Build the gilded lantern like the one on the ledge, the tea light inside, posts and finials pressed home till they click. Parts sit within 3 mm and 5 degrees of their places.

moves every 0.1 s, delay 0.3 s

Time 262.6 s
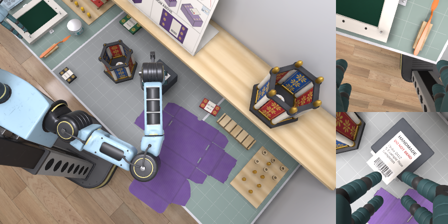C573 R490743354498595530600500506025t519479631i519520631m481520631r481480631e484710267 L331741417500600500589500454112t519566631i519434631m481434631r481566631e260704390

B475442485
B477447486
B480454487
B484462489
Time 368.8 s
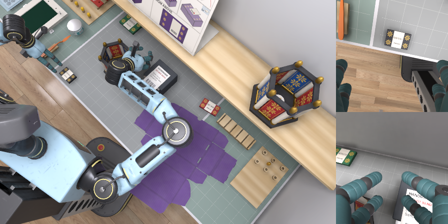C573 R479736381536565567588500452024t519480631i519520631m481521631r481479631e510694291 L372740380500600500584500446112t519566631i519434631m481434631r481566631e301704357

R557515453498502501500
R557516453498502501500
R557516453498503501500
R557515454
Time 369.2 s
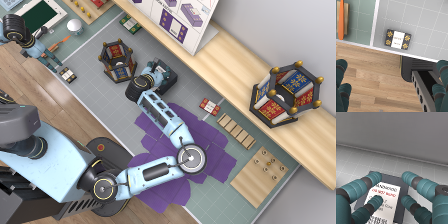C573 R500742364537567565587500450025t519480631i519520631m481521631r481479631e522699265 L372740380500600500584500446112t519566631i519434631m481434631r481566631e301703357

R557514454498502500500
R556514454498502500500
R556514453498502500500
R556514453499503501500
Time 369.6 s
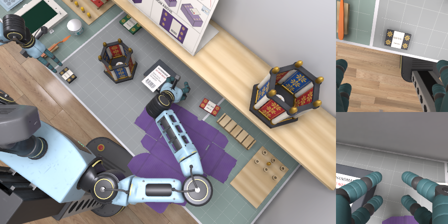C573 R519747349538568563586500448025t519480631i519520631m481521631r481479631e523704242 L372740380500600500584500446112t519566631i519434631m481434631r481566631e301703357

R556514453
R557513454499503501500
R556513454498502500500
R556512454498502500500
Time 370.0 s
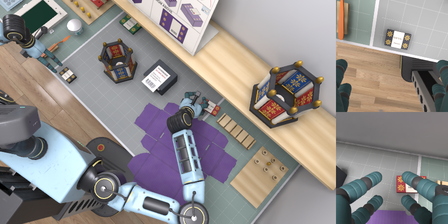C573 R537752334538570561584501446025t519480631i519520631m481521631r481479631e518708224 L372740380500600500584500446112t519566631i519434631m481434631r481566631e301703357

R556512453498502500500e484505476
R556512453499502501500e487506481 Le500502501
R556512453499503501500e490506486
R556511453
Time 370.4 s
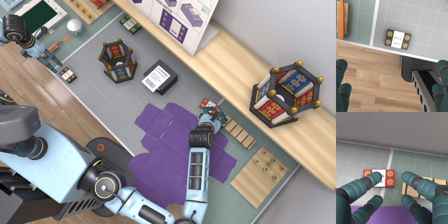C573 R554756321539571559583500445025t519480631i519520631m481521631r481479631e514709216 L372740380500600500584500446112t519566631i519434631m481434631r481566631e301703357

R556512453498502500500
R556511453498502500500
R556511453498502500500
R555511453499503500500
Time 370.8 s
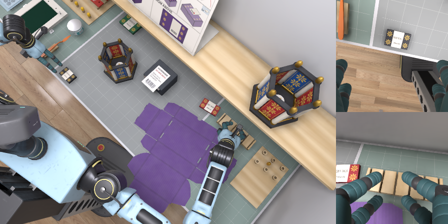C573 R572760306539572557582501443025t519480631i519520631m481521631r481479631e510711210 L372740380500600500584500446112t519566631i519434631m481434631r481566631e301704357

R555513453499503500500
R554514455498502500500
R553514457498502500500
R547513463
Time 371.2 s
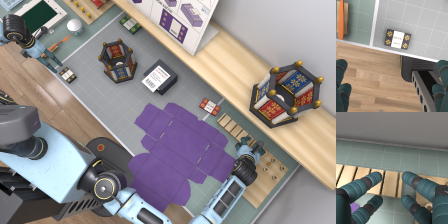C573 R593765288540573555581501441025t519480631i519520631m481521631r481479631e512710212 L372740380500600500584500446112t519566631i519434631m481434631r481566631e301704357

R538510470
R525507480
R513503490
hold
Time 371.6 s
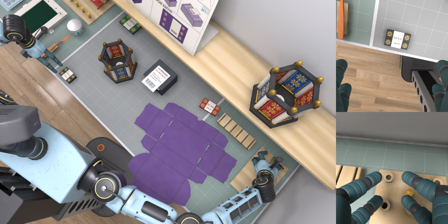C573 R609769276540574554580501440025t519480631i519520631m481521631r481479631e517710222 L372740380500600500584500446112t519566631i519434631m481434631r481566631e301704357

hold
hold
hold
hold
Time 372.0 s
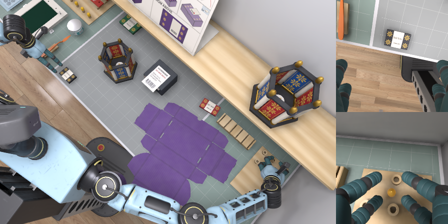C573 R613770273540574553580500440025t519480631i519520631m481521631r481479631e519710225 L372740380500600500584500446112t519566631i519434631m481434631r481566631e301704357

hold
R497499501
hold
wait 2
R499500501
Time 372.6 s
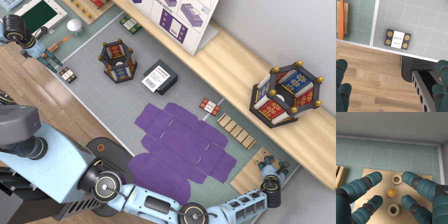C573 R612770273540574553580500440025t519480631i519520631m481521631r481479631e519710225 L372740380500600500584500446112t519566631i519434631m481434631r481566631e301704357

R502507504
R505515507
R506519508
R505519507
R503515505
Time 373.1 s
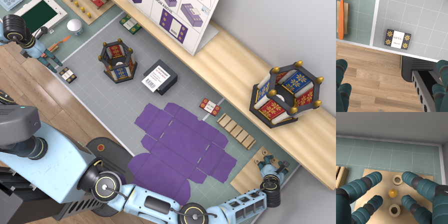C573 R613772274540574553580500439025t519480631i519520631m481521631r481479631e519710227 L372740380500600500584500446112t519566631i519434631m481434631r481566631e301704357

R501510502
R500505501
R499502500
hold
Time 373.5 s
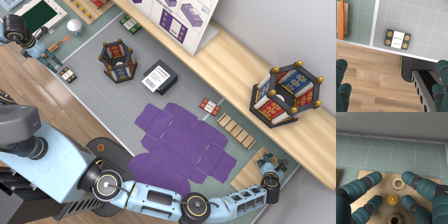C573 R615777276540574553580500440025t519480631i519520631m481521631r481479631e521713232 L372740380500600500584500446112t519566631i519434631m481434631r481566631e301704357

hold
hold
R499500500t500505500i500494500m500494500r500506500
hold
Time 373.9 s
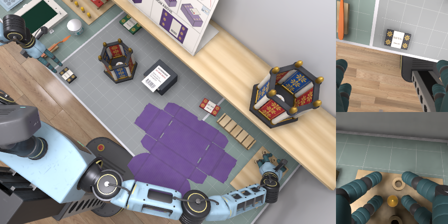C573 R615779277540574553580500440025t519480631i519520631m481521631r481479631e521713234 L372740380500600500584500446112t519566631i519434631m481434631r481566631e301704357

R499500500t500505500r500506500
Rt500505500i500494500m500494500r500506500
Rt500505500i500494500m500494500r500506500
R499499499t500505500m500497500r500503500
Rt500505500i500494500m500500499r500501499
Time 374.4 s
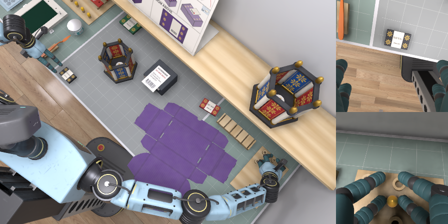C573 R615779277540574553580500440014t519485631i519515631m481515631r481485631e521714234 L372740380500600500584500446112t519566631i519434631m481434631r481566631e301704357

Rt500505500i500494500
Rt500505500i500494500
Rt500501500i500498499m500495499r500505499
Rt500504497i500493495m500489496r500511496
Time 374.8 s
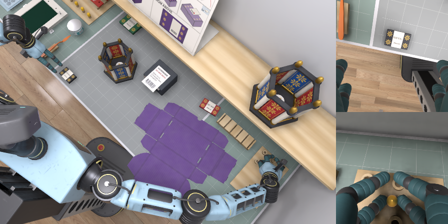C573 R615779277540574553580500440002t519491631i519509631m481515632r481486632e521714234 L372740380500600500584500446112t519566631i519434631m481434631r481566631e301704357

Rt500502498i500496497m500493498r500507498
hold
R499498500
R499495500i500497499
R499491500
R499483499
R499477499
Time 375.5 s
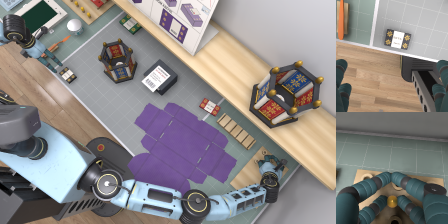C573 R615779277540574553580500440000t519493630i519506630m481514631r481487631e521714234 L372740380500600500584500446112t519566631i519434631m481434631r481566631e301704357

R498480499
hold
hold
R499498500
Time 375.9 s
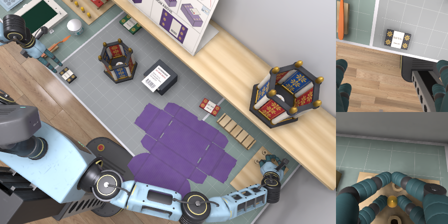C573 R615774276540574553580500439000t519493630i519506630m481514631r481487631e521711231 L372740380500600500584500446112t519566631i519434631m481434631r481566631e301704357

hold
hold
R490495506
R479492513
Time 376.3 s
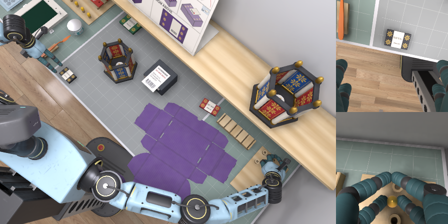C573 R615772277540574553580500440000t519493630i519506630m481514631r481487631e521711231 L372740380500600500584500446112t519566631i519434631m481434631r481566631e301704357

R464487523
R453483531
R446480536
R442480539
